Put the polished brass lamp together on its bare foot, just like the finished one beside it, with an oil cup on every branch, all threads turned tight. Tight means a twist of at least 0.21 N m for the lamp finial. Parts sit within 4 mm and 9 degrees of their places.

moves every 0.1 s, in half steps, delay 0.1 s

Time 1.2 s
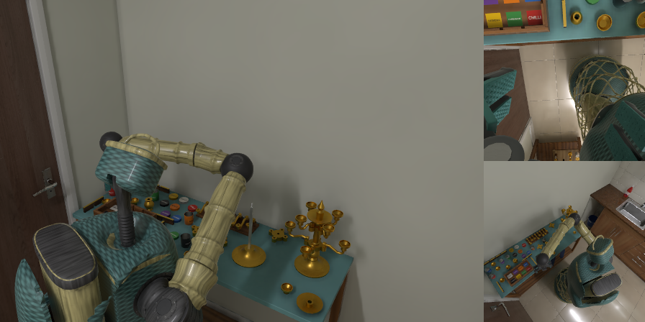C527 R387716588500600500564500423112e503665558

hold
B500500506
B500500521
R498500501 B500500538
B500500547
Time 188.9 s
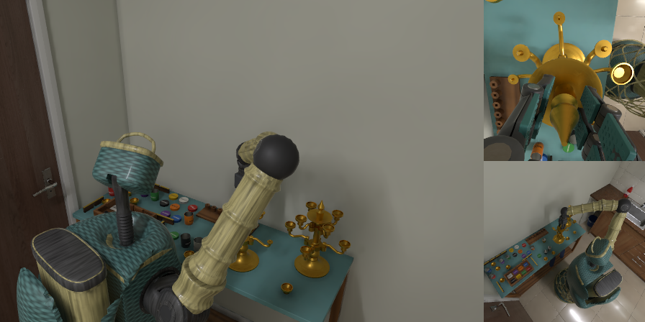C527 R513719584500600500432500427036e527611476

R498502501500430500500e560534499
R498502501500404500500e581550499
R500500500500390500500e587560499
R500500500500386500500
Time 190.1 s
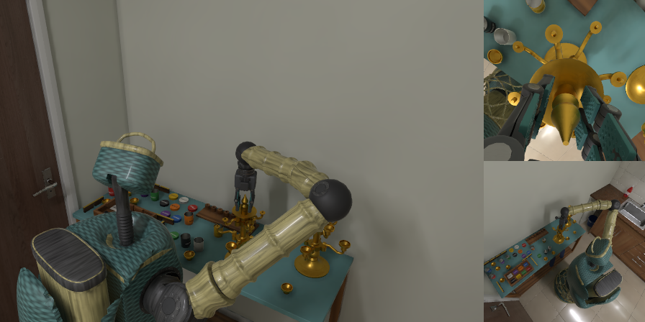C527 R513719584500600500600500497036e566643479

R498500501500390500500
R498502501500390500500e534552515
R500500500500390500500
R500500500500390500500e527548515
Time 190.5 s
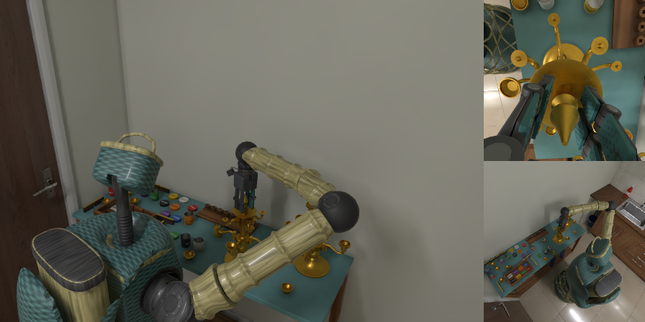C527 R513719584500600500570500572036e574654482

R498500501500390500500
R498502501500390500500e523548516
R498500501500390500500
R500500500500390500500e519546515
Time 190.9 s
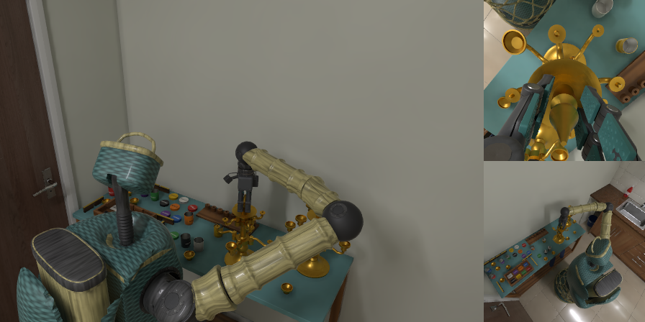C527 R513719584500600500495500600036e579664485

R500500500500390500500
R500502500500396500500e515542514
R498500501500406500500
R498500501500434500500e510528512
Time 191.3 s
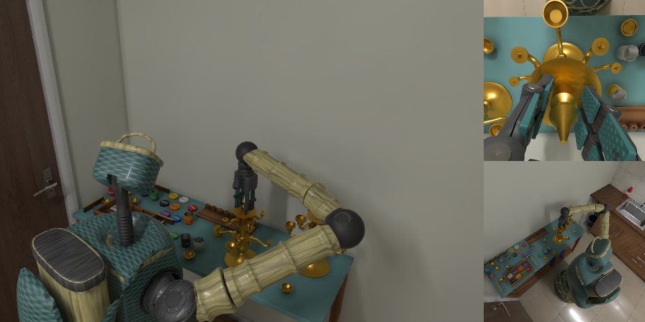C527 R513719584500600500426500567036e583673488

R498500501500462500463
R500500500500484500500
hold
hold
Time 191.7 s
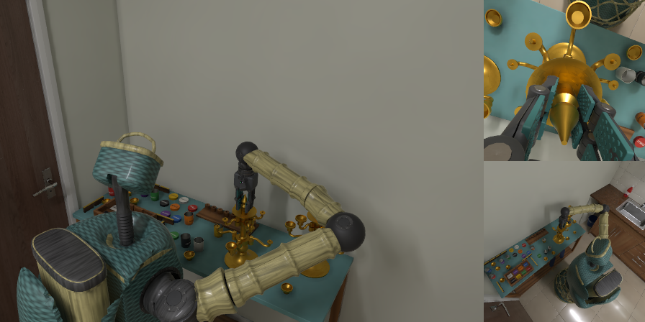C527 R513719584500600500411500546026e584676489

R498500501500506500500
R498500501500528500500
R498500501500554500500e494482493
R498500501498580501500
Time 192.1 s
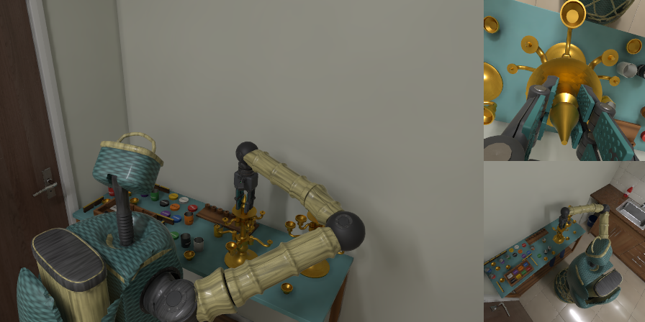C527 R513719584500600500418500558026e584675489

R498500501498600501500e486462487
R498500501500610500500e484460488
R498500501500610500500
R498500501498610501500e480456487
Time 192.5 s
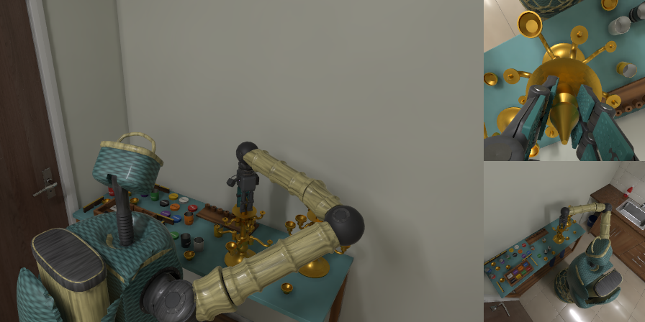C527 R513719584500600500478500598026e581668486

R498500501498610501500e478458488
R496500501498610501500e476456488
R496500501498610501500e474454491
R498500501498610501500
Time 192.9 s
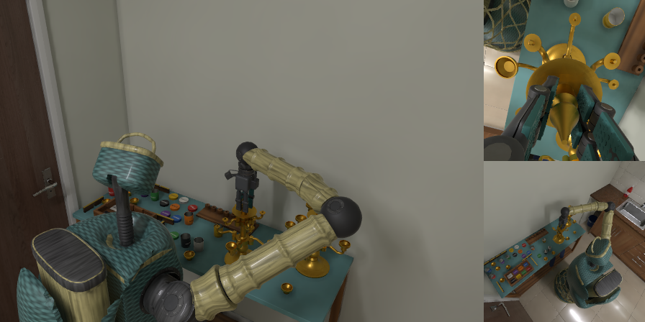C527 R513719584500600501556499583026e576659483

R498500501498610501500e470452490
R498502501498608501500
R498502501498608501500e467454493
R496502501498612501500
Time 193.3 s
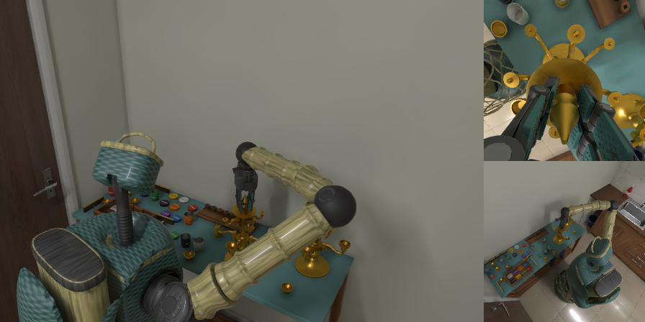C527 R513719584500600501599500515026e570648480

R496502501498614501500e456448492
R496502501498616501500e454448493
R498502501498616501500
R498502501498616501500e442440494
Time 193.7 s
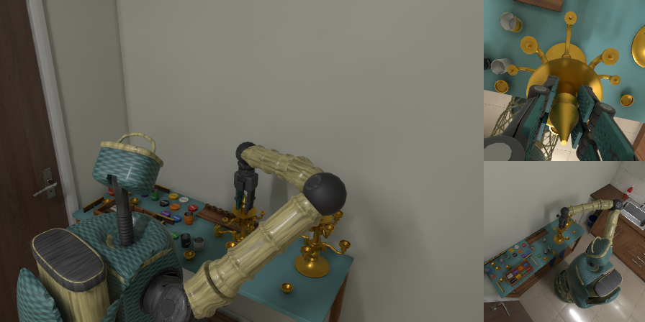C527 R513719584500600501577501436026e561637477

R498502501498614499500e439442497
R498502501498614499500e431440499
R496502501498614499500e421440502
R498502501498610499500e418442505
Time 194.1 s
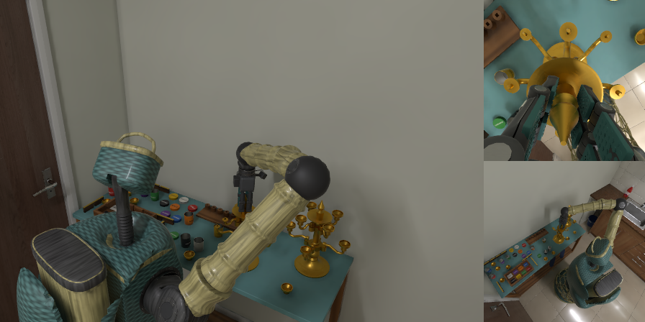C527 R513719584499600501502501400026e548624476

R498502501498600499500e421448507
R498502501498578499500
R498502501498548499500
R498502501498524499500e479490508
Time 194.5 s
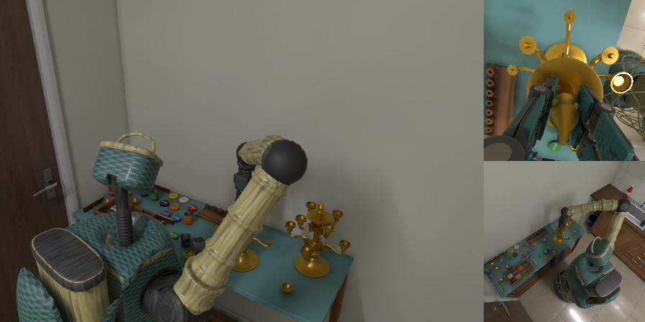C527 R513719584500600501440501420026e532613476

hold
hold
hold
R498502501498498501510
hold
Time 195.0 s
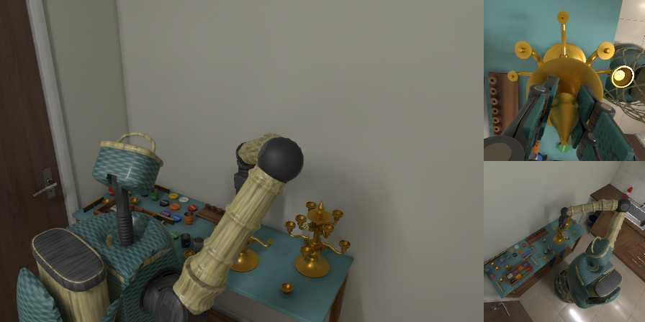C527 R513719584500600501435501424026e530612476

hold
hold
R498500501500486500500
R498500501500464500500
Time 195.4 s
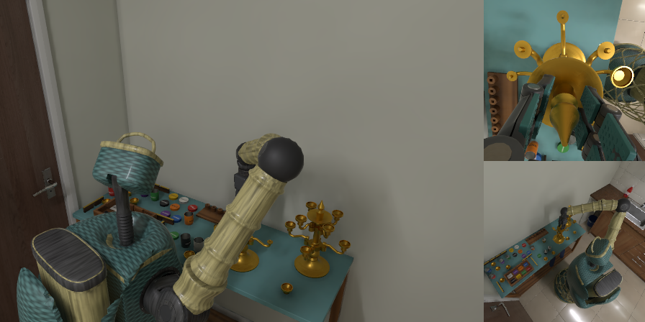C527 R513719584500600500435500424036e530612477

R500500500500434500500e551532497
R500500500500406500500e576548496
R500500500500390500500e584558501
R500500500500386500500
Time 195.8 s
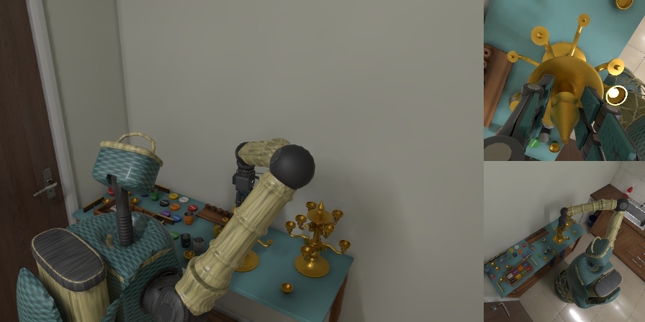C527 R513719584500600500476500403036e540619476

R500500500500386500500e574562503
R498500501501384502500
R501502502501386502500e563562509
R500500500500386500500e557560510
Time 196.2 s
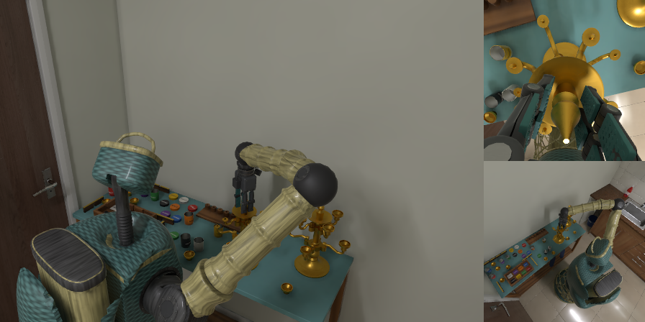C527 R513719584500600500558500418036e556631477

R498500501500384500500
R498500501500384500500e546558514
R500500500500386500500
R500500500500388500500e537554514
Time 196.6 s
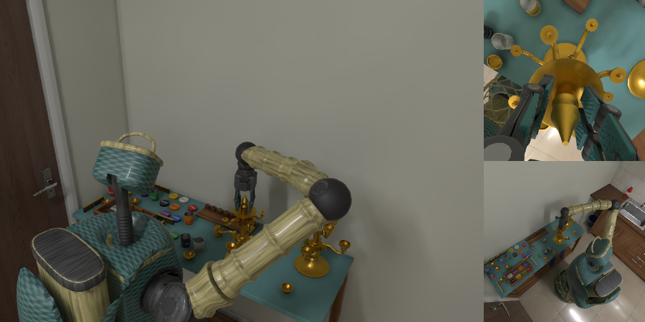C527 R513719584500600500599500490036e567644479

R498500501500390500500
R498502501500390500500e531550514
R498500501500390500500
R500500500500390500500e527550515
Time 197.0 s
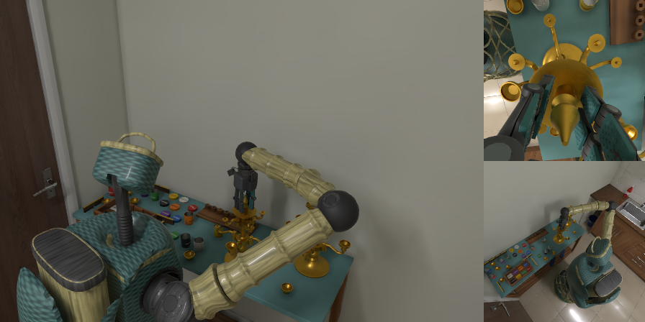C527 R513719584500600500575500567036e574655482

R498500501500390500500
R500502500500392500500e522548517
R500500500500392500500
R500500500500390500500e518546518
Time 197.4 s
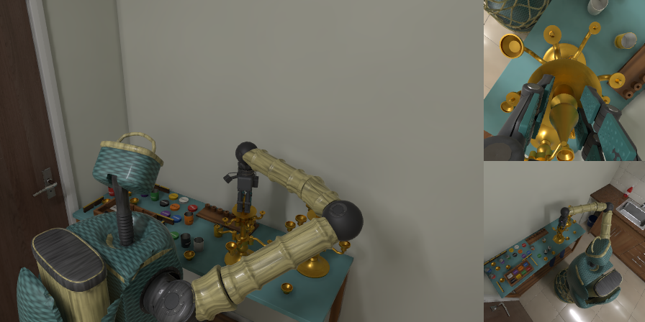C527 R513719584500600500503500600036e579665485

R498500501500390500500
R498502501500396500500e515542516
R498500501500404500500
R500500500500432500500
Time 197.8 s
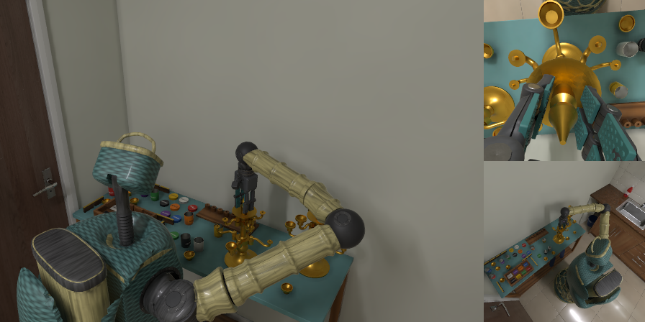C527 R513719584500600500430500571036e583674488

R500500500500460500463e504516507
R500500500500482500500
hold
hold
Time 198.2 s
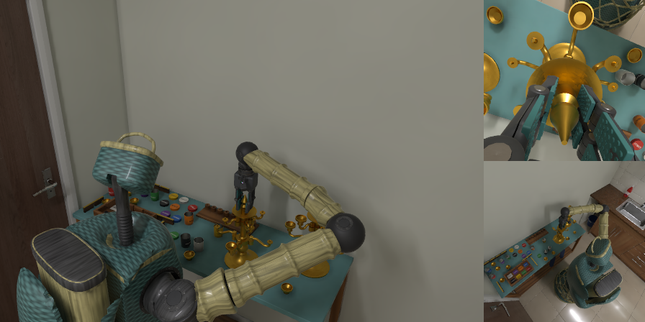C527 R513719584500600500409500542027e584678489

R498500501500504500500
R498500501500524500500
R498500501500550500500e494482493
R498500501500580500500
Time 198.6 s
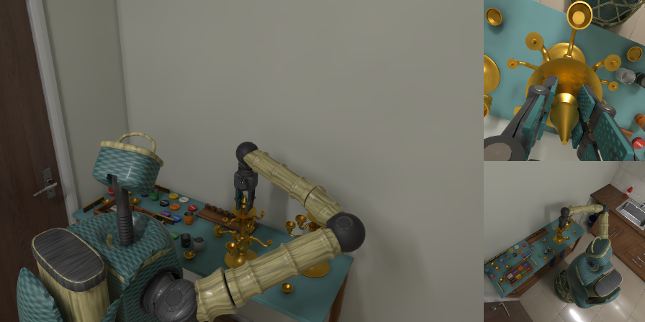C527 R513719584500600500412500548027e584676489

R498500501500600500500e486464489
R498500501498608501500
R498502501498610501500e484460488
R498502501500610500500e482460487
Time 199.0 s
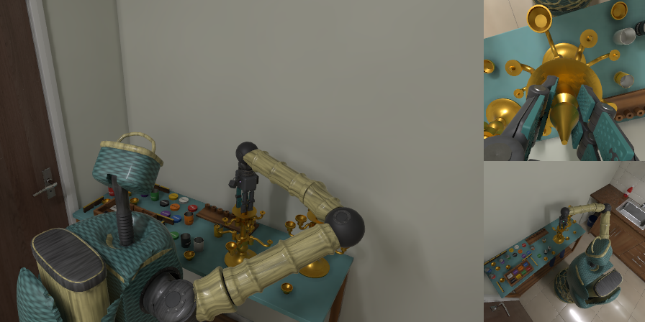C527 R513719584500600500462500592027e581669486

R498502501500610500500e480458487
R498502501498610501500e478456488
R498502501498610501500e476456488
R498502501498610501500e474456489
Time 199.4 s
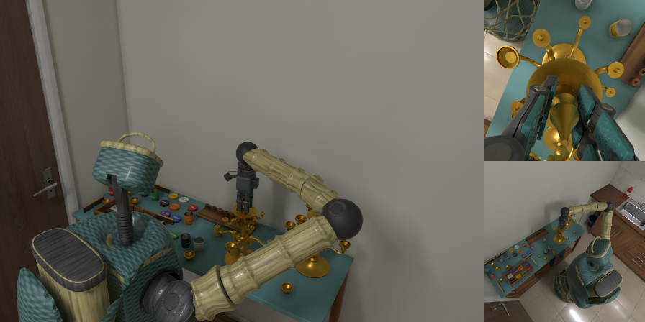C527 R513719584500600500542500591027e577660483

R498502501498610499500e472454489
R498502501498610499500
R498502501498610501500e466450491
R498502501498610501500
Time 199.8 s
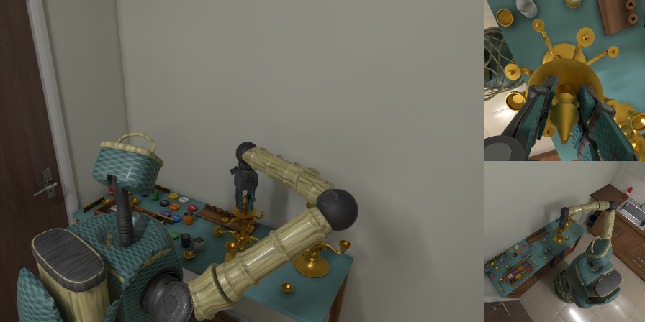C527 R513719584500600501595500531027e571650480

R498502501498612501500e460448493
R498502501498614501500e457450494
R498502501498616501500e450446494
R496502501498616501500e444442493
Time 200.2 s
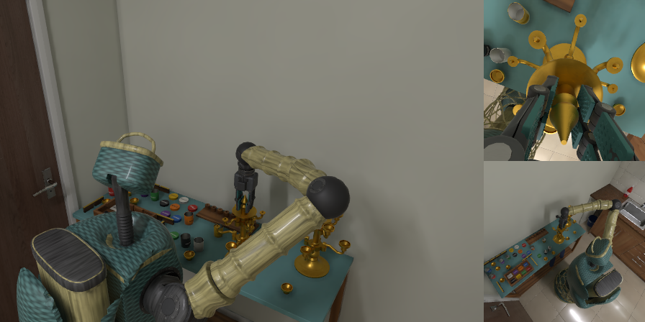C527 R513719584500600501587500450027e563639478

R496504501498614501500e440442495
R496504501498616499500e434440496
R496504501498616499500
R496504501498610499500e423440502
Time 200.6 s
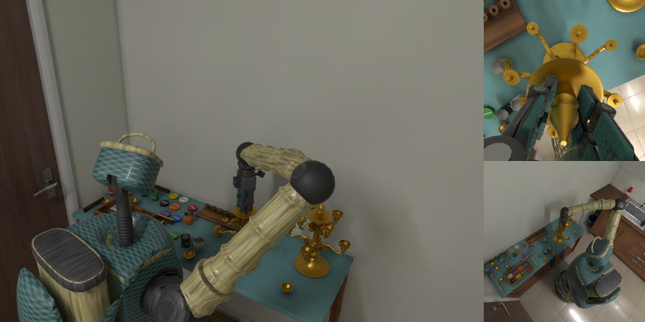C527 R513719584500600501519501402027e550626476

R496504501498600499500
R496504501498578499500e439460505
R496504501498550499500
R496504501498526501500
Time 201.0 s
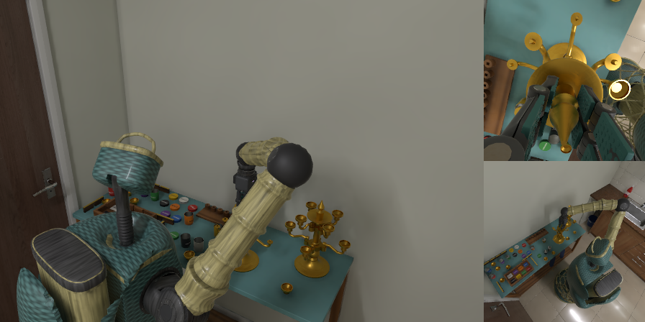C527 R513719584500600501449501414027e535615476

R496504501498510501500
hold
hold
R498500501500500500500
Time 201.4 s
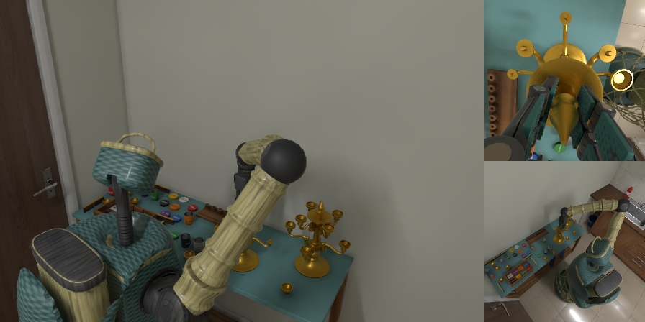C527 R513719584500600501438501421027e532613476

hold
hold
hold
R498500501500498500510
hold
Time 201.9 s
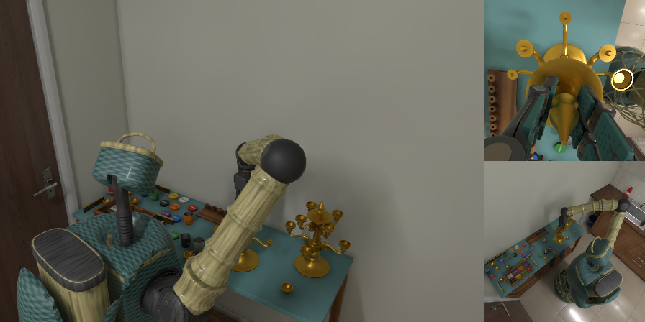C527 R513719584500600501438501421027e532613476

hold
hold
R500500500500492500500
R498502501498470501500
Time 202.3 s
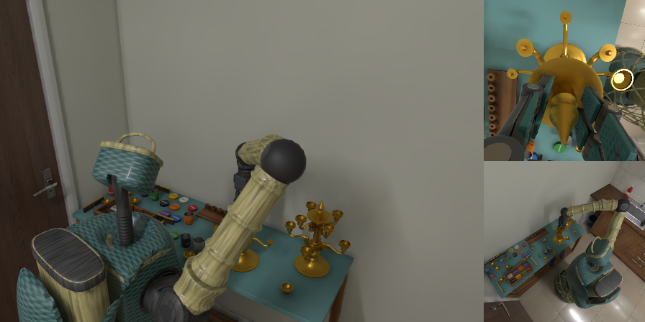C527 R513719584500600501439501421037e532613476

R498502501498444501500e549530502
R499502502500414500500
R500502500501394502500e581558499
R500500500501386502500e582564503
